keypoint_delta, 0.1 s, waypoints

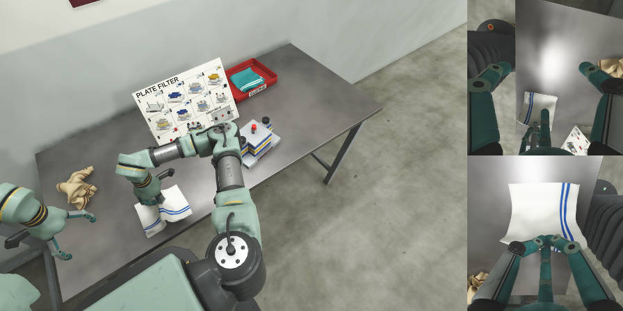R -323 814 374, 0 100 0, 5 0 -100, 0, tips 0 -5 147, 5 3 147, -10 7 147. L -543 733 227, 0 100 0, -96 0 30, 119, tips 0 68 147, 58 -34 147, -58 -34 147. Base. Camera 913, -4 82 57, 100 5 0

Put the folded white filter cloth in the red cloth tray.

R500490500498501551503501451t500534474i462478460m539477463 L499500500497500500506500498t500500500i500500500m500500500 B500500500
